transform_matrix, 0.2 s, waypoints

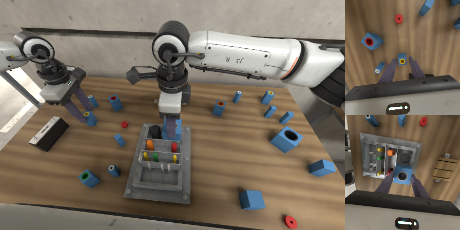R 402 32 108, 0 0 -100, 100 1 0, 59. L 455 376 62, 0 0 -100, -100 -5 0, 46. Base. Head 5 52. Camera 145 7 486, 62 6 -78, 10 -100 0
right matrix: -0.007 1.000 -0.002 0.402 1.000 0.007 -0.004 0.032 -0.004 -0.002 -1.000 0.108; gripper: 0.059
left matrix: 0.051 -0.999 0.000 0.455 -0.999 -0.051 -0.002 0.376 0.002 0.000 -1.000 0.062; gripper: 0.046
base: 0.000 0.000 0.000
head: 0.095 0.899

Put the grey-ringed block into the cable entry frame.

right matrix: -0.008 1.000 0.006 0.402 1.000 0.008 -0.002 0.032 -0.002 0.006 -1.000 0.076; gripper: 0.049
left matrix: 0.058 -0.998 0.001 0.455 -0.998 -0.058 -0.002 0.376 0.002 -0.001 -1.000 0.062
base: 0.000 0.000 0.001
